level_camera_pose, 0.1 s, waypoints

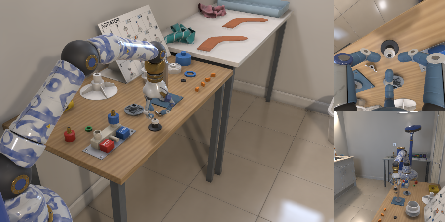R -30 687 1078, 1 100 1, -100 1 -3, 38, tips 0 -27 132, 23 13 133, -23 13 133. Base. Camera 751, 1 53 85, 100 -2 0
R492672520501600501400501497038t500500500i500500500m500500500 B500500500

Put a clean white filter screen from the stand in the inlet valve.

R492678520501600501400501498037t500501500
